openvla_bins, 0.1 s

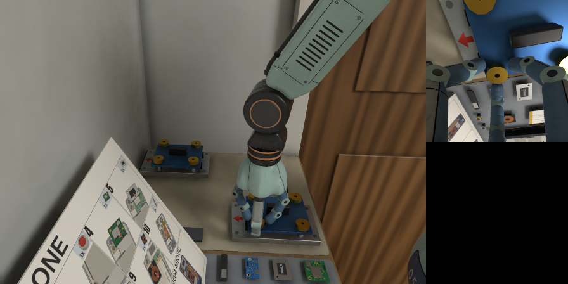R 90 157 668, -1 87 50, 74 34 -58, 33, tips 0 -25 146, 21 12 147, -21 12 146. Base. Camera 519, 2 -86 -50

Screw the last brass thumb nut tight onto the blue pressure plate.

128 128 128 128 128 128 43 128 128 128 128 128 128 128 128 128 128 128 128
